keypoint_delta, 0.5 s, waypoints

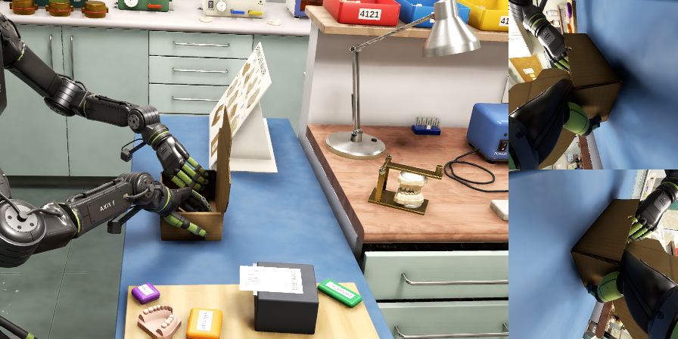R -63 754 1246, 77 63 -1, -9 13 99, 5, tips 12 35 123, 21 56 124, 3 54 125, -12 53 121, -28 55 109. L -88 745 1446, 77 64 7, -10 1 100, 17, tips 13 -31 123, 21 -65 125, 4 -61 125, -12 -60 122, -27 -61 109. Base. Camera 778, 3 43 90, 100 -8 0

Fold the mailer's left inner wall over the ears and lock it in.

R499511496501500508502499498t506517494i500495498m501494497r500499500 L500504501500501483497502517t506478493i499513497m501512496r500502500l500502500 B500500500
